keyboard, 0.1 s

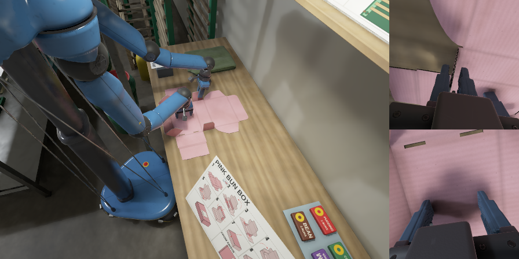R -77 952 813, -6 97 25, 97 0 26, 74. L 20 918 947, -20 98 -5, 26 0 -97, 18. Base. Camera 970, -1 81 59, 100 1 0

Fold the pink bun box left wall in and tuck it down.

L> x3
